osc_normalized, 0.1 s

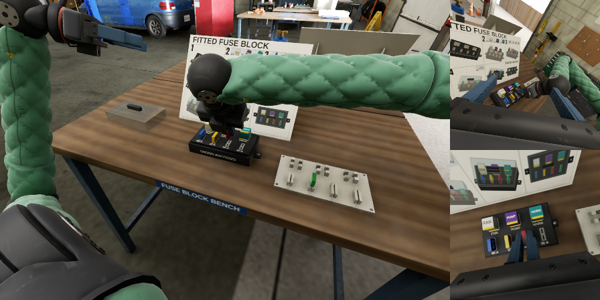R 534 304 89, 49 10 -87, 21 -98 1, 8. L 441 484 305, 67 -69 -28, -62 -73 29, 110. Camera 130 55 408, 65 42 -63, 55 -84 0

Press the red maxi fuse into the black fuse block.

[0.000, 0.001, -0.020, 0.000, 0.000, 0.000, 1.00, 0.000, -0.003, 0.001, 0.000, 0.000, 0.000, -1.00]
